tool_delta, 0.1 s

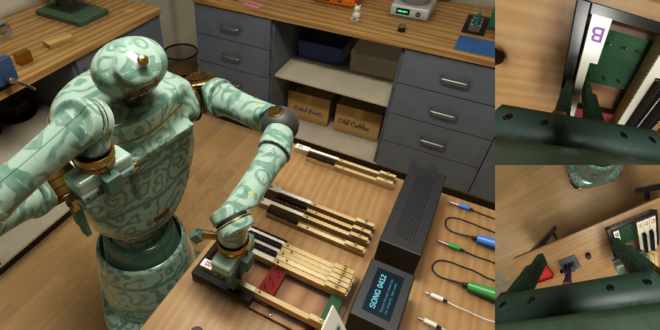R -265 602 552, 0 100 0, 64 0 77, 110. L -35 856 563, 0 100 -1, 50 1 87, 16. Base. Camera 1707, 0 66 75, 100 1 0

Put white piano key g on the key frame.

R500500500 L500500493500500500510 B500500500
